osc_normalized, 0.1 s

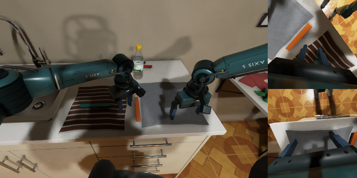R 383 -293 985, 0 0 -100, 0 100 0, 110. L 484 -56 980, 0 0 -100, -40 92 0, 36. Base. Head -12 42. Camera 111 -17 1414, 73 -15 -67, -21 -98 0

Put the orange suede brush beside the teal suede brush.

[0.000, 0.000, 0.000, 0.000, 0.000, 0.000, -1.00, -0.032, -0.043, -0.008, 0.002, -0.001, -0.107, 0.34, 0.000, 0.000, 0.000, 0.000, 0.000]
